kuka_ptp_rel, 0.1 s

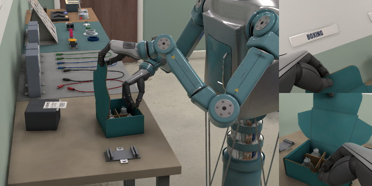R joints 28 22 -44 123 11 -70 68, 463 -12 67, 9 54 -83, 100 -4 8, 0, tips 15 41 123, 20 52 125, 4 53 125. L joints 47 19 -38 120 8 -63 56, 580 28 251, 50 -49 -71, -82 0 -58, 0, tips 15 -43 124, 19 -56 126, 5 -53 125. Torso joints 258. Base. Camera 879 1497 724, -26 -90 -36, -96 28 0

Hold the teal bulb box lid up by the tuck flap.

R: PTP_REL {A1 -0.02, A2 0.00, A3 -0.01, A4 0.05, A5 -0.03, A6 -0.03, A7 0.01}
L: PTP_REL {A1 -3.11, A2 0.25, A3 -0.20, A4 0.98, A5 -4.82, A6 4.38, A7 0.37}
